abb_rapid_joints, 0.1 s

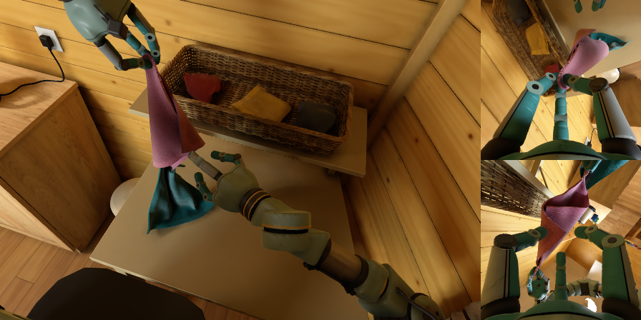R joints 65 48 -55 139 66 -54 -39, 458 -24 384, 51 82 -25, -85 53 0, 50, tips 0 -33 146, 29 16 147, -28 16 147. L joints 138 32 -99 86 151 -93 78, 518 99 573, 38 -36 -85, -91 3 -41, 0, tips 0 11 145, 6 -1 149, -2 -1 148. Torso joints 347. Base. Camera 118 -174 874, 60 13 -79, 29 -95 7
T_ROB_R: MoveAbsJ [65.0,48.0,-54.7,139.0,66.2,-53.7,-39.4], vmax, fine, tool0;
T_ROB_R: g_MoveTo 49.7;
T_ROB_R: Set_thumb [0.0,-32.9,146.4];
T_ROB_R: Set_index [28.7,16.2,146.5];
T_ROB_R: Set_middle [-28.3,16.4,146.9];
T_ROB_L: MoveAbsJ [137.6,32.3,-99.5,85.5,150.5,-93.3,77.7], vmax, fine, tool0;
T_ROB_L: g_MoveTo 0.0;
T_ROB_L: Set_thumb [0.0,10.6,144.7];
T_ROB_L: Set_index [6.4,-1.1,149.0];
T_ROB_L: Set_middle [-2.4,-1.4,147.9];
Set_torso [347.3];
Set_base [0.0,0.0,0.0];

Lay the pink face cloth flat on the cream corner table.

T_ROB_R: g_MoveTo 49.8;
T_ROB_R: Set_thumb [0.0,-32.6,146.4];
T_ROB_R: Set_index [29.0,16.2,147.1];
T_ROB_R: Set_middle [-28.6,16.6,146.9];
T_ROB_L: g_MoveTo 56.3;
T_ROB_L: Set_thumb [0.0,-20.5,121.6];
T_ROB_L: Set_index [-38.0,21.9,98.9];
T_ROB_L: Set_middle [38.3,22.0,99.5];
Set_base [0.2,0.0,0.0];
